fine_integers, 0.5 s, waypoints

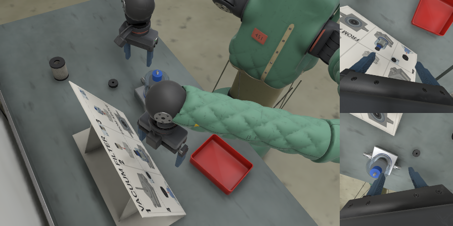R 626 -283 194, 0 0 -100, 28 -96 0, 65. L 847 -18 208, 0 0 -100, 0 100 0, 110. Camera 1153 170 897, -49 -28 -82, -60 79 9
62554,-28270,19440,31103,4361,18,6482,84655,-1763,20831,-2,-31398,-37,11000

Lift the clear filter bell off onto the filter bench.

60712,-21585,15814,31138,4368,-21,6482,84706,-1769,20783,0,-31408,-21,11000
